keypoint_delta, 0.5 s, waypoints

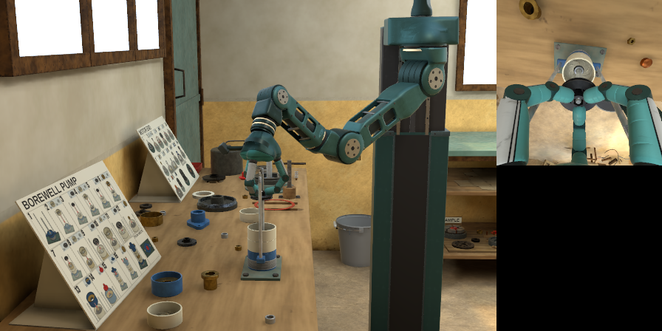R 26 374 1464, 0 100 0, 47 0 88, 16, tips 0 -17 136, 13 8 135, -15 9 136. Base. Camera 565, 0 20 98, 100 2 0

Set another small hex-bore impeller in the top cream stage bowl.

R500535501508500512494500486t500506497i496496497m506493495 B500500500
